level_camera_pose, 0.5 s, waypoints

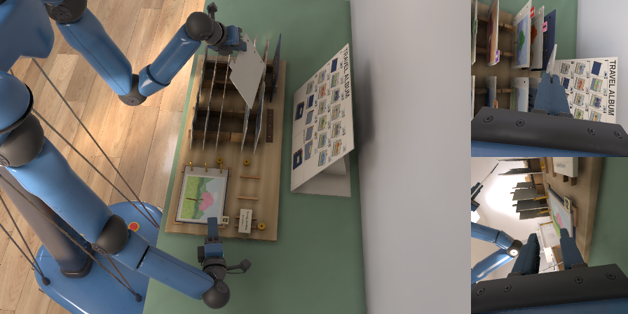R -64 1335 672, -7 18 98, 1 98 -18, 34. L 22 1088 1161, 53 73 43, 85 -49 -21, 2. Base. Camera 1399, 0 82 57, 100 0 0
R484834418493518598501598482034 L505772540553573543585451479002 B500500500

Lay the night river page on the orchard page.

R486809430505528596551582473024 L508773511560571536580448471000
